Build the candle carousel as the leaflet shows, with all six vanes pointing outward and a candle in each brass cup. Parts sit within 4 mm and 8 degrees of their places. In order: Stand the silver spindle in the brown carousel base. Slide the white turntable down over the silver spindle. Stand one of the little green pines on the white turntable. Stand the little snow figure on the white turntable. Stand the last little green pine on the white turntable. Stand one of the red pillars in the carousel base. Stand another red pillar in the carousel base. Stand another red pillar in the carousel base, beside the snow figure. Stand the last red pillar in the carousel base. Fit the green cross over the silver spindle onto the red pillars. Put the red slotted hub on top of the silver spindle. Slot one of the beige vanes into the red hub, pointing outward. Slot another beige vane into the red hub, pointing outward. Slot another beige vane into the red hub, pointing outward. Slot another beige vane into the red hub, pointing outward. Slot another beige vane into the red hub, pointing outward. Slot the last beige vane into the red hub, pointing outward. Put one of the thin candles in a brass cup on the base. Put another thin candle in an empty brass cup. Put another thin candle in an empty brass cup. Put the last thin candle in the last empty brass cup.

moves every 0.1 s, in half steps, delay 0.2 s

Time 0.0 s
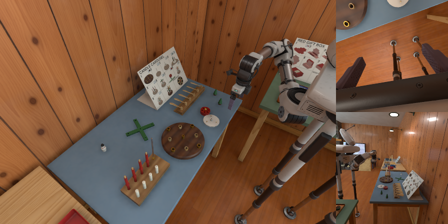C546 R593674439500600499566501575110e659631499

hold
R500496500
R500482500e500482500
R500464500e500464500
R500450500e500450500
R500442500e499450498
R500448500e499452498
R500452500e500454500
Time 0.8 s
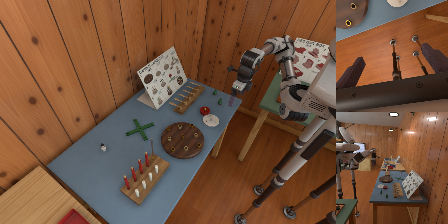C546 R593665439500600500566501575110e659622498

R500456500e500454500
R500456500e500454500
R500464500e501458502
R500478500e501470502
hold
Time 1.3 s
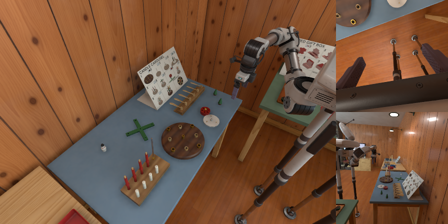C546 R593654439500600500566501575110e659611498

hold
hold
hold
hold
R500500500 B500502500
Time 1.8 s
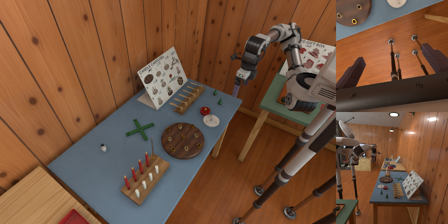C546 R593653439500600499566501575110e659610499

B500505501
B501510502
B502516503
B502522503
B502526504
B502530505
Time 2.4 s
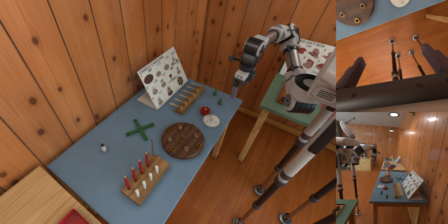C546 R587653434500600499566501575110e654610494

B503534506
B504538506
B504541507
B504543507
B503545508
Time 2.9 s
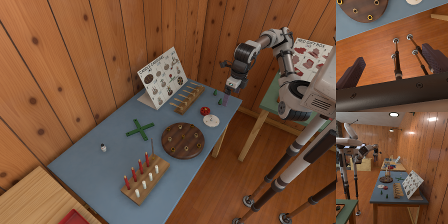C546 R574653420500600499564501577110e639610481

B504546508
B504547508
B504547508
B504547508
B504545508
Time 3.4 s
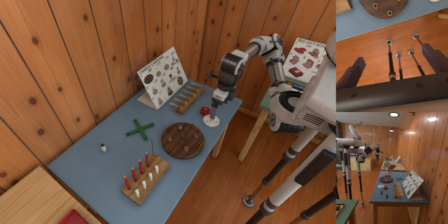C546 R557653400500600499562501578110e620609463

B504543507
B503541507
B503539506
B503535506
B503531505
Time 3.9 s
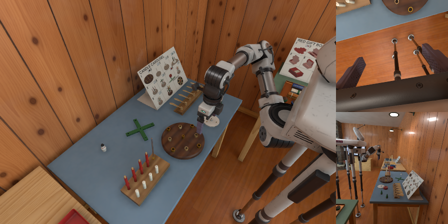C546 R541653382500600500560500580110e602609446

B502527505
B502523504
B502518503
B501512502
B500507501
